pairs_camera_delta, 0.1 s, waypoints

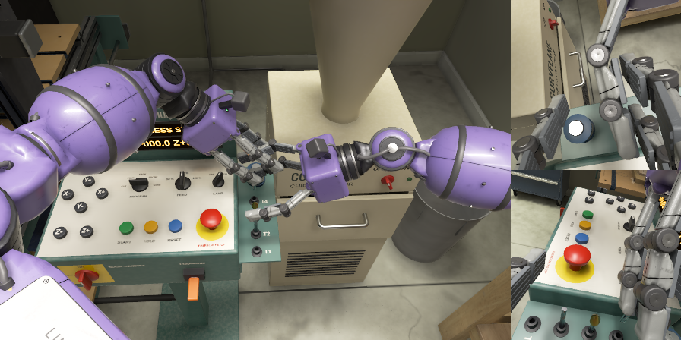R -6 35 680, -92 27 27, -5 -78 63, 99. L 11 -25 727, 66 46 60, 4 77 -63, 60. Camera 1534, 0 -63 -78

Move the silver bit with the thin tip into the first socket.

R: position x=+1 y=+48 z=-54 rotation rx=-2.1 ry=-0.6 rz=-0.8 grip=-3 | L: position x=+2 y=+31 z=-46 rotation rx=+2.0 ry=+0.0 rz=+0.1 grip=-4
